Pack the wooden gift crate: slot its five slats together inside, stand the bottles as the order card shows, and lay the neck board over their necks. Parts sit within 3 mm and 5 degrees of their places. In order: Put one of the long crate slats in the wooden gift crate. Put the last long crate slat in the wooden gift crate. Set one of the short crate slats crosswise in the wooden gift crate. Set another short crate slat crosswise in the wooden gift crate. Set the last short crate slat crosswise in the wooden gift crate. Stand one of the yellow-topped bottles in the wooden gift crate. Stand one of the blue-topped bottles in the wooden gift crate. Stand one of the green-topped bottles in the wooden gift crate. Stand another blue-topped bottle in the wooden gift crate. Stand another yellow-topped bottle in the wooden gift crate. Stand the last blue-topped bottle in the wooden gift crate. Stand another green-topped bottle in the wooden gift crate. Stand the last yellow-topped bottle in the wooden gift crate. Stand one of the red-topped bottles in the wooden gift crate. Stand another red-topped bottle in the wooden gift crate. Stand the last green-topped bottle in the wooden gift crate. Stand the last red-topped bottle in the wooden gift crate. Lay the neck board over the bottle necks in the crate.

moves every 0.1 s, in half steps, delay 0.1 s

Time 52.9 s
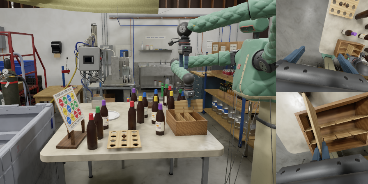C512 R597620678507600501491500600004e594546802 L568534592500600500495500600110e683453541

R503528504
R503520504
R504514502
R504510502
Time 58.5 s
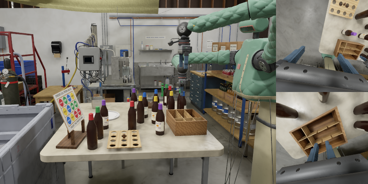C512 R586597709500600500518500598024e608531836 L568534592500600500495500600110e683454541

R456490621502530501500
R455496623502530501500e557496575
R455498623500532500500e558494571
R457498624500532500500
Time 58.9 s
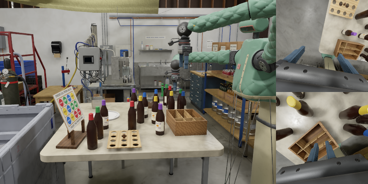C512 R575596735500600500540500592024e622530855 L568534592500600500495500600110e683454541

R457496624502532501500
R457496624502530501500
R458498620500530500500e547500541
R457498617500530500500e546500538
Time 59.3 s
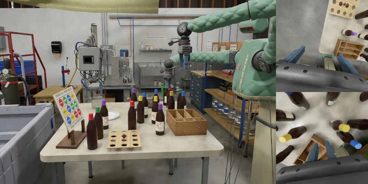C512 R565596762500600500561500579024e636530869 L568534592500600500495500600110e683454541

R457498619502530501500e539502530
R456500621502532501500e534500526
R457498619500532500500e530500521
R457494619499530502500
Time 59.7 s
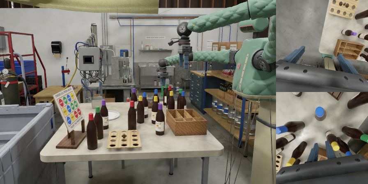C512 R555596788501600500578499563024e647529877 L568535592500600500495500600110e682454541

R456494621501530503500
R457498619502530501500
R457498617502530501500
R458498616502530501500e500502500
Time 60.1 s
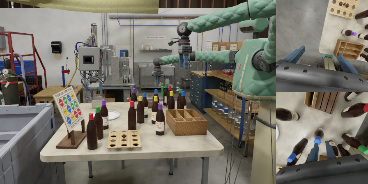C512 R543596818500600500591500540024e654530881 L568534592500600500495500600110e682454541

R458508616502530501500e491498496
R457520613502530501500
R459536609502528501500
R462554604501528503500
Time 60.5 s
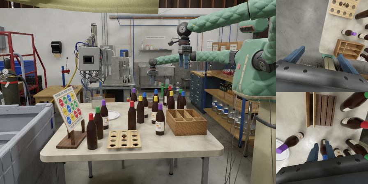C512 R535599841501600500598499521024e655531882 L568534592500600500495500600110e683454541

R464564596501526503500
R465566592502524501500
R473556578502520501500
R482536549502514501500
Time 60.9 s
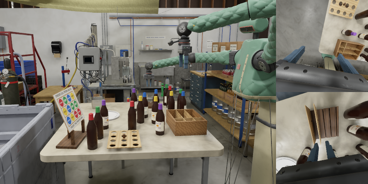C512 R526615864500600500600500500024e651536879 L567534593500600500495500600110e683454541

R489518526501508503500
hold
R504496497
hold
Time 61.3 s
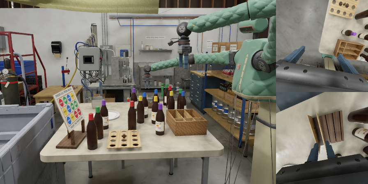C512 R524618868499600500600501496024e650537878 L567534592500600500495500600110e683454541

hold
hold
R501498498
R500498496
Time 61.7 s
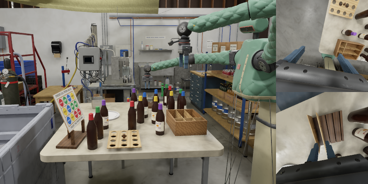C512 R524618868499600500600501497024e650538878 L568534592500600500495500600110e683454541

hold
hold
R502494496
hold
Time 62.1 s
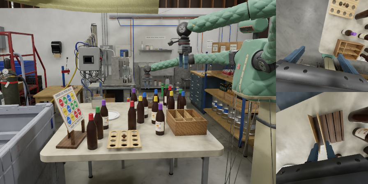C512 R524618868499600500600501497024e649538878 L567534592500600500495500600110e683454541

R504498497
R504518497e473508482
R503542499
R501564498500500500500
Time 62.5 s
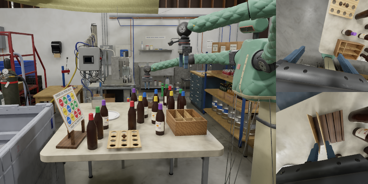C512 R524623868499600500600501497024e648538877 L568534592500600500495500600110e683453541

R504582497
R504588497
R504584497
R504574496500500500500
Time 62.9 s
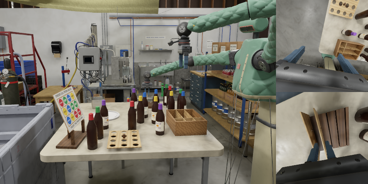C512 R524642868500600500600500497024e645546874 L567534592500600500495500600110e683454541

R505558498
R503538499
R504528497
R504514497
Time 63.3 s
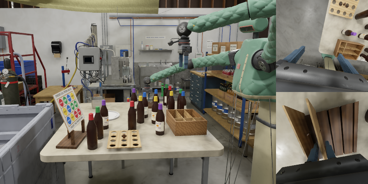C512 R524653868500600500600500497024e643551872 L568534592500600500495500600110e683454541

R503500499
hold
R503496499500500500476
hold
hold
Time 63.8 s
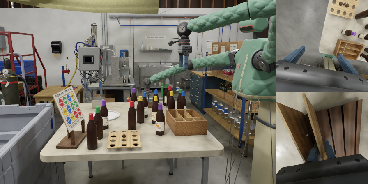C512 R524654868500600500600500497012e643552871 L568534592500600500495500600110e683454541

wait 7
R504494497
hold
hold
R503474499e481492488
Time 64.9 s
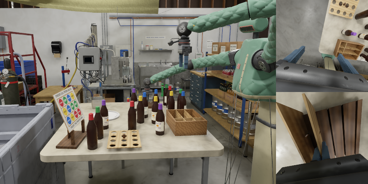C512 R524654868500600500600500497004e643552871 L568534592500600500495500600110e683454541

R505448498
R512414488500498500500
R520394474500494500500
R533384456500486500500
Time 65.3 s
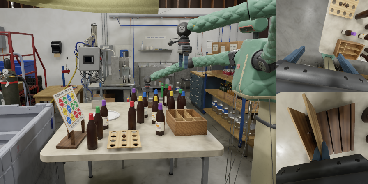C512 R525642866500600500600500498004e648544877 L567534592500600500495500600110e683454541

R546392438501480498500
R554398426501478498500
R557404421498476499500
R556408418498476499500
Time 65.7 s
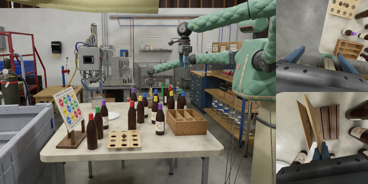C512 R535619853499600501599500513004e658536883 L568534592500600500495500600110e683454541

R555406416499474497500e508470506
R555406411499474497500
R555412411498474499500
R561428401500470500500
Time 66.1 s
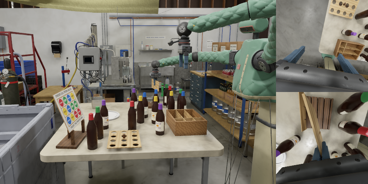C512 R547599835500600500595500531004e664530887 L567534592500600500495500600110e683454541

R562450392501468498500
R564472384499466497500
R560490383498466499500e466498483
R559498377498464499500e457496479
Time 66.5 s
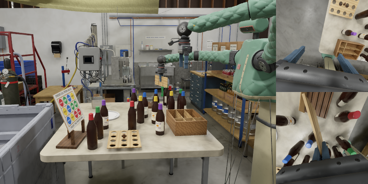C512 R562590809500600501583500556004e663528886 L568534592500600500495500600110e682454541

R558498375498464499500e447498472
R554498377499466497500e439504465
R552498378500466500500e435506461
R550498377500466500500e427504455
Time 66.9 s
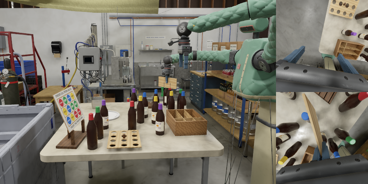C512 R572590786500600501568499573004e653528881 L567534592500600500495500600110e682454541

R550498373498464499500e419502447
R544502375498466499500e414502439
R541508377500468500500
R538520378500466500500
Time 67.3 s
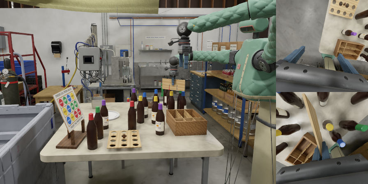C512 R583591755500600501543499590004e636528869 L568534592500600500495500600110e682454541

R535532379498466499500
R533544380498468499500e413528410
R529552383498468499500e415526402
R527556386500470500500
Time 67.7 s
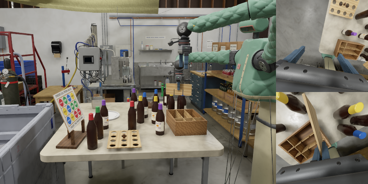C512 R590601728501600501519499598004e618533850 L567534592500600500495500600110e682453541

R526554388500470500500
R523548386497470501500
R518540397497472501500
R514526422499478502500
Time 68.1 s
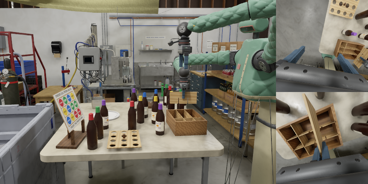C512 R594612706501600501500499600004e604541828 L567535591500600500495500600110e683454541

R511514452500488500500e474514445
R508504479498494499500e487504471
R504500497
hold
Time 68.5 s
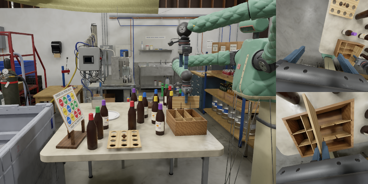C512 R595615696501600501491500600004e601542821 L568534592500600500495500600110e683453541

hold
hold
hold
R501498503
